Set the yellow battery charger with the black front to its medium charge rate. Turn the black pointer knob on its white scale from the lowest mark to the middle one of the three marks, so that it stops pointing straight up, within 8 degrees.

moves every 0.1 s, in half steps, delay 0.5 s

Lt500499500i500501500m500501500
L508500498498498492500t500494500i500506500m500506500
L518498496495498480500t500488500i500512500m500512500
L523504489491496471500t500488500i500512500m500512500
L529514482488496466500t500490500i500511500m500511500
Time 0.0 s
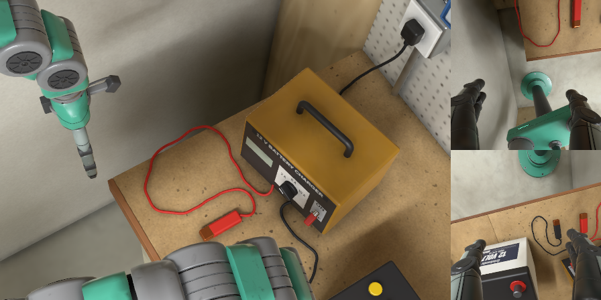C563 R532768305500600500466500594126t500425646i512574647m488574647e474683286 L456764386500600500535500406126t500575645i512426647m488426647e397686366

L533520475488494461500t500493500i500511500m500511500
L533522473488492461500t500495500i500511500m500511500
L537520471488490461500t500495500i500511500m500511500
L539518470491490462500t500494500i500511500m500511500
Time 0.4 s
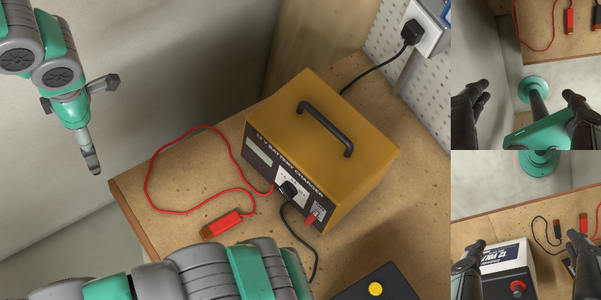C563 R532768305500600500465500594126t500425646i512574647m488574647e474683286 L460765385512599496536492407110t500564646i512437647m488437647e393685367

L542518471491488462500t500493500i500511500m500511500
L545516474492486464500t500492500i500512500m500512500
L545518474492482464500t500491500i500512500m500512500
L544518472492480464500t500491500i500512500m500512500
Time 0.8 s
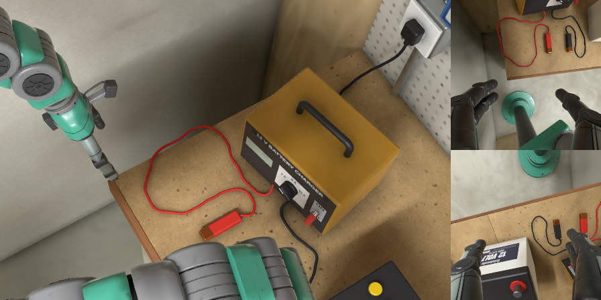C563 R532768305500600500465500594126t500425646i512574647m488574647e474683286 L468769379538592490536475410089t500556646i512450647m488450647e383686371

L544518472492480464500t500491500i500510500m500510500
L544520472491480467500t500491500i500506500m500506500
L547518473491478469500t500489500i500504500m500504500
L547518473491474469500t500488500
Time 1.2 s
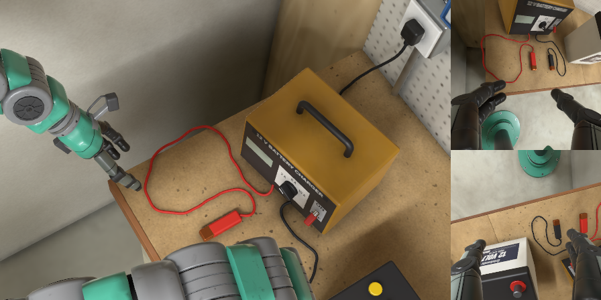C563 R532768305500600500465500594126t500425646i512574647m488574647e474683286 L478773373561578489537460416067t500547646i512464647m488464647e379691372

L546518476492474470500t500497499i500504499m500504499
L544522476493474472500t500492497i500508498m500508498
L547520477494474474500t500497499i500501499m500501499e552540460
L547520477496474478500i500498500m500498500e558538450
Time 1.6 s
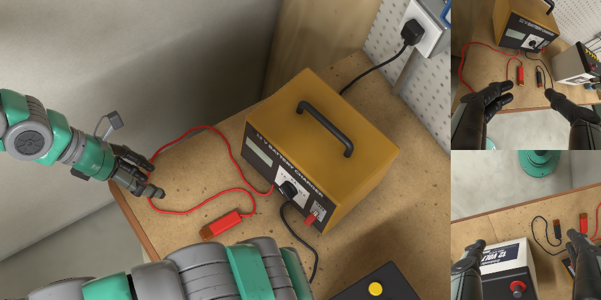C563 R532768305500600500465500594126t500425646i512574647m488574647e474683287 L489776368579562495538446425046t500536646i512473647m488473647e382698371

L547522477495474480500t500500501i500496501m500496501e562538445
L546522480495474480500e563540441
L548522479498474481500e564542436
L550524480498472483500e569544431
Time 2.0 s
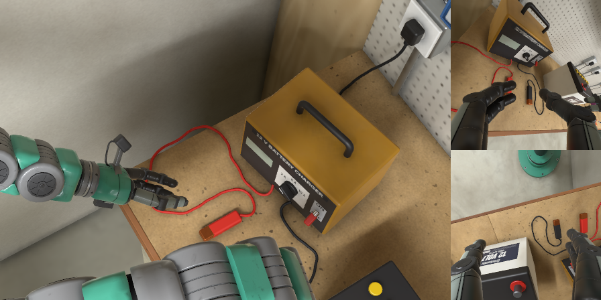C563 R532768305500600500465500594126t500425646i512574647m488574647e474683287 L499780363589545508539434436032t500527644i512478646m488478646e390706365

L552522484497472484500e568546429
L552524484495470485500e568550429
L553526486498468486500
L554526492498466486500
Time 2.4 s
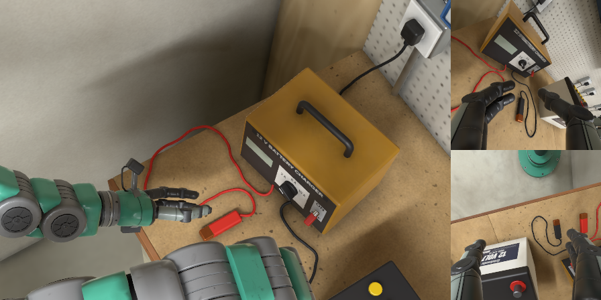C563 R532768305500600500465500594126t500425646i512574647m488574647e474683287 L509784360591534523541427445036t500527645i512475646m488475646e404714354

L550526498497464484500
L542524504498464483500
L530522503502470486500
L520516506501476488500
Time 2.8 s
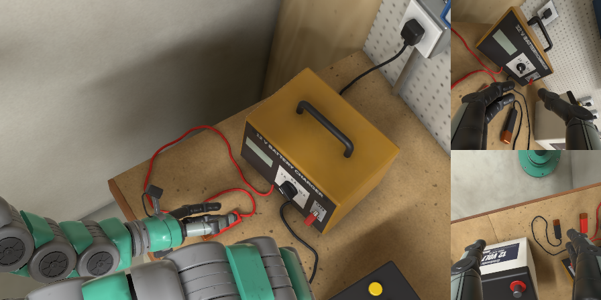C563 R532768305500600500465500594126t500425646i512574647m488574647e474683287 L521788357587526541544421457036t500527645i512475647m488475647e418724339

L512508506500482491500
L504506500
hold
hold
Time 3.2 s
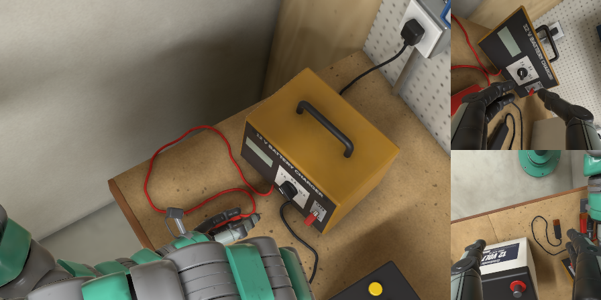C563 R532768305500600500465500594126t500425646i512574647m488574647e474683287 L530793358577519561545416469036t500527645i512475647m488475647e431737326

L504502503502500499500
L514510511t500496500i500505500m500505500
L527518520503500496500
L538522528505498496500t500496500
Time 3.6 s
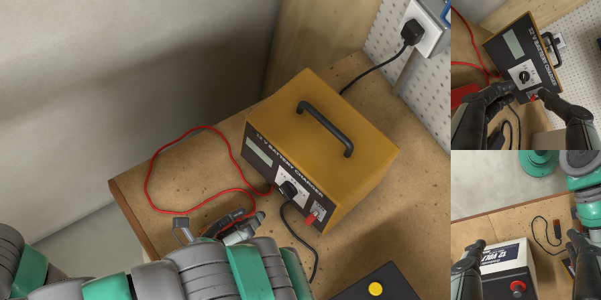C563 R532768305500600500465500594126t500425646i512574647m488574647e474683287 L531794359573516566544414472036t500527645i512475647m488475647e433741321

L543524535505498496500
L542522535505500496500t500494499i500505499m500505499
L540510536505500493500t500499500i500501500m500501500
L534506530t500496499i500503499m500503499
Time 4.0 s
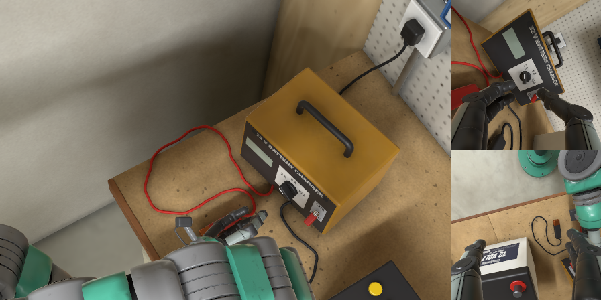C563 R532768305500600500465500594126t500425646i512574647m488574647e474683287 L534796361573514567543414472030t500525645i512478647m488478647e436744321

L527502523t500501501i500498501m500498501
L519498517
L512502512
Lt500501500i500499500m500499500
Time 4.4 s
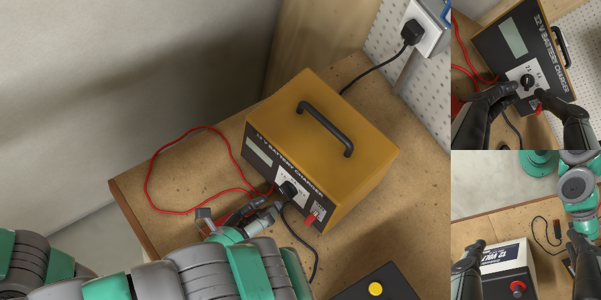C563 R532768305500600500465500594126t500425646i512574647m488574647e474683287 L543800369572510568540414469022t500520645i512481646m488481646e443754323

hold
L500500500
hold
Lt500497500i500503500m500503500
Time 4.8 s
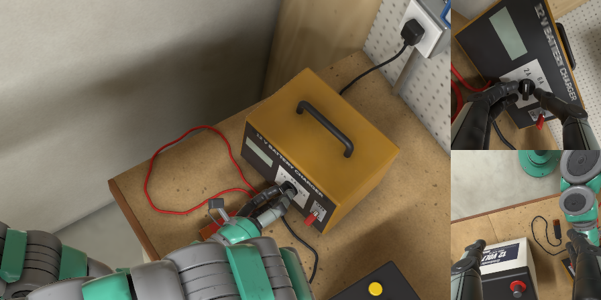C563 R532768305500600500465500594126t500425646i512574647m488574647e474683287 L547800373572509569540414469024t500521646i512480647m488480647e446757324

Lt500495500i500505500m500505500
Li500505500m500505500
Lt500495500i500505500m500505500
Lt500495500i500505500m500505500
Lt500495500i500505500m500505500
Lt500498499i500502499m500502499
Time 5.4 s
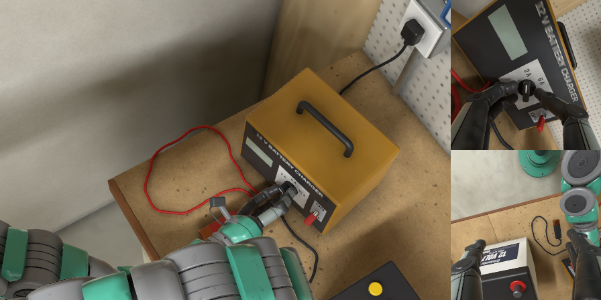C563 R532768305500600500465500594126t500425646i512574647m488574647e474683287 L548800373573509568540414469022t500520645i512481647m488481647e446757325

Lt500495497i500503498m500503498
L500502500502500504500
L500502500517502516500t500496498
L500500500533504531500t500495499i500503499m500503499
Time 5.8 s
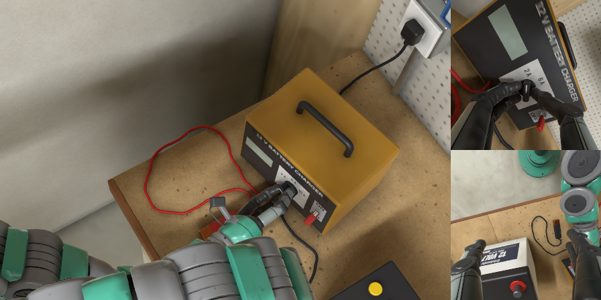C563 R532768305500600500465500594126t500425646i512574647m488574647e474683287 L548800373573509568540414469011t500515646i512487647m488487647e446757325

L500500500549506545500t500494498i500504499m500503499
L500500500558508556500i500506498m500504499
L500500500562508559500t500493498m500505499
L500500500562508559500t500492497i500507498m500506498
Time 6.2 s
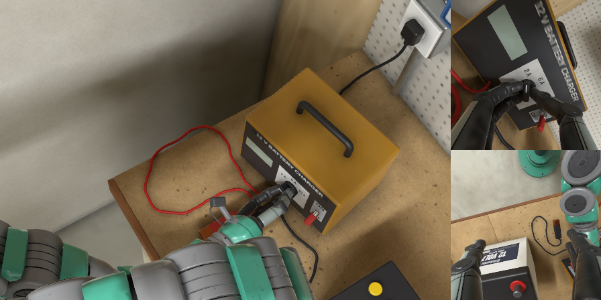C563 R532768305500600500465500594126t500425646i512574647m488574647e474683287 L548800373573509568544417464008t500513645i512488646m488489646e446757325

L500500500554506552500t500491497m500506498
L500500500541504540500t500490496i500508497m500507497
L500500500524504522500t500489495i500509497m500508497
Lt500488495m500509497
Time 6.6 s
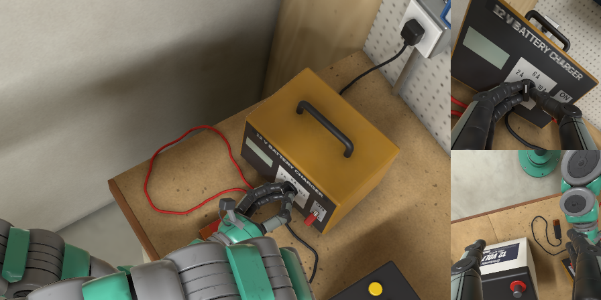C563 R532768305500600500465500594126t500425646i512574647m488574647e474683287 L548800373573509568565459436007t500513645i512488646m488489646e446756324

L500500500501500502500t500487494i500510496
Lt500488495
Li500509497m500508497
Lt500492497i500507498m500506498
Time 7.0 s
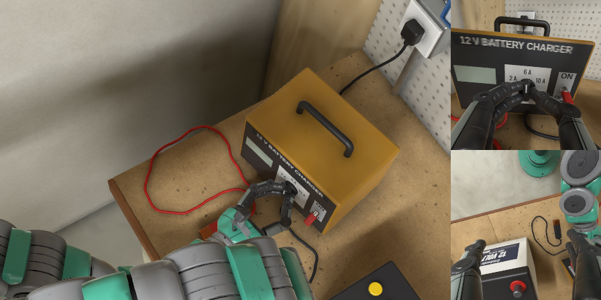C563 R532768305500600500465500594126t500425646i512574647m488574647e474683287 L548800373573509568568501427006t500512645i512489646m488489646e447756324

Lt500497499i500502499m500502499
Lt500501500i500499500m500499500
Li500499500m500499500
Lt500502500i500498500m500498500
Lt500502500i500498500m500498500
Lt500505500i500495500m500494500
Li500495500
hold
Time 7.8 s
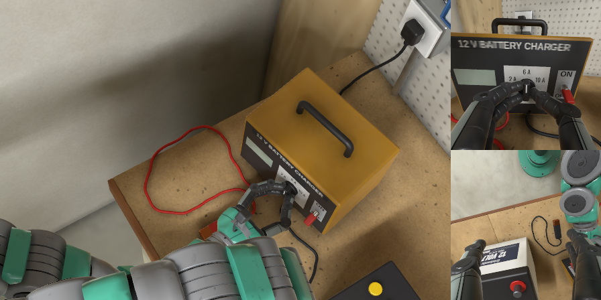C563 R532768305500600500465500594126t500425646i512574647m488574647e474683287 L548800373572509568568502427010t500514645i512487646m488488646e447756324

Lt500502500
L499500498t500503500i500497500m500497500
L489500490t500508500i500492500m500492500
L476498478498500501500t500511500i500488500m500488500
L462492463497500504500
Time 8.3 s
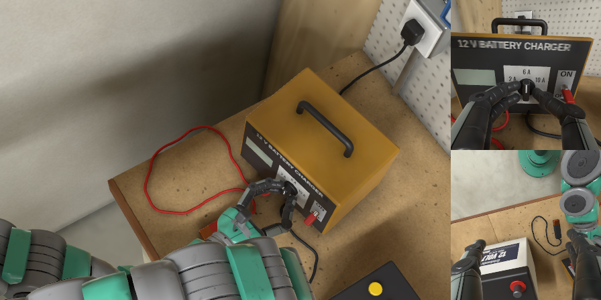C563 R532768305500600500465500594126t500425646i512574647m488574647e474683287 L548800373572509568568502427020t500519645i512482646m488482646e447756324

L450486451495500504500
L443478447495500504500
L446470448495498504500t500501500
L455470457495498504500
L468476471497498504500
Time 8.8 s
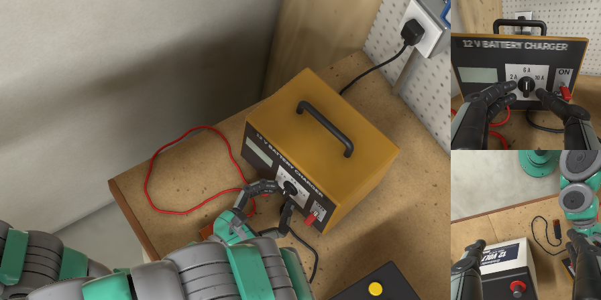C563 R532768305500600500465500594126t500425646i512574647m488574647e474683286 L544800370573510568568501427037t500528646i512473646m488473647e444752322

L483486484
L495496494499498503500
hold
hold
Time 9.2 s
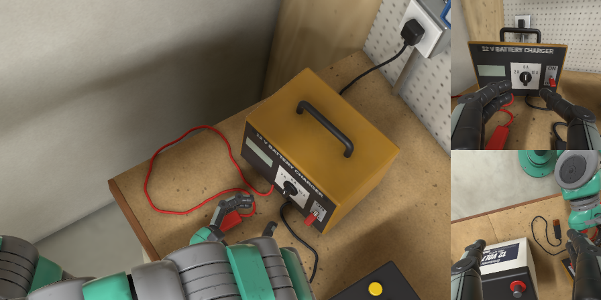C563 R532768305500600500465500594126t500425646i512574647m488574647e474683286 L533795359573514567568501426045t500531646i512470646m488470647e435741316

hold
hold
hold
hold
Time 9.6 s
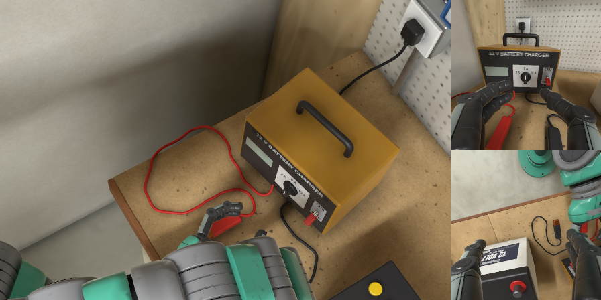C563 R532768305500600500465500594126t500425646i512574647m488574647e474683286 L529793356572516568568502427045t500531646i512469646m488469647e433739315

hold
hold
hold
hold
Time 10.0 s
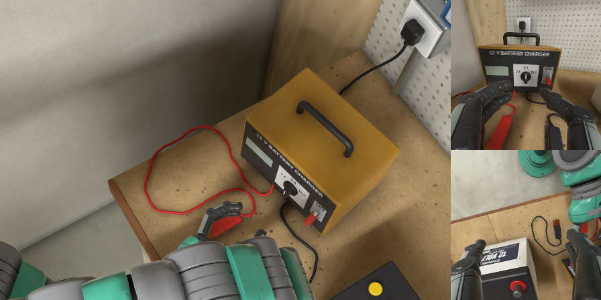C563 R532768305500600500465500594126t500425646i512574647m488574647e474683287 L529793356572516568568502427045t500531646i512469646m488469647e433739315

hold
hold
hold
hold
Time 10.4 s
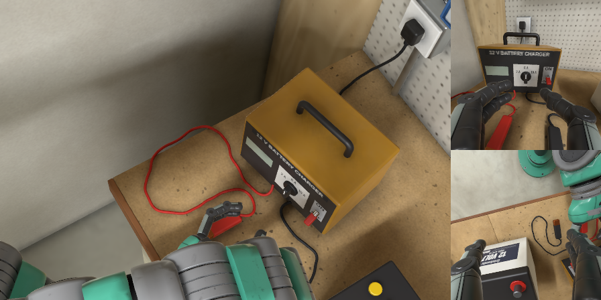C563 R532768305500600500465500594126t500425646i512574647m488574647e474683287 L529793356572516568568502427045t500531646i512469646m488469647e433739315

done
